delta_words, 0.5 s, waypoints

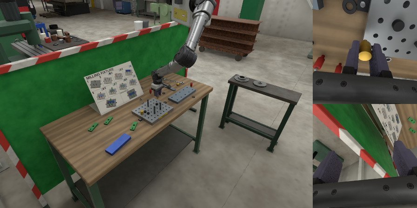R -278 187 1495, 0 100 0, 37 0 -93, 94. L 5 777 1264, 0 100 0, -67 0 -74, 22. Base. Camera 1739, 0 57 82, 100 1 0

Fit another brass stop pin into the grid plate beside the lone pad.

R right 0 L left 30 down 9 near 45 tipaway 0 close 22 B500500500
